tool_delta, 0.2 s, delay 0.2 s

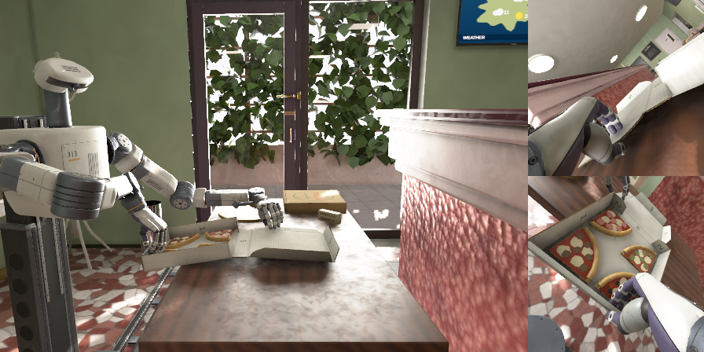R -369 438 1102, -19 98 -2, 98 19 3, 6, tips 16 35 124, 22 55 126, 4 55 125, -13 53 121, -28 52 109. L 22 434 1293, 28 70 -65, -16 70 69, 18, tips 15 -24 124, 21 -58 125, 4 -57 125, -12 -55 122, -27 -57 109. Base. Camera 1282, 0 18 98, 100 1 0

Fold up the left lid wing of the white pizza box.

R500501497506500500494t501527488i498484493m501493496r501495498l500500500 L502504500477496507483t501492500i500502499m500502499r500503500l500502500 B500500500
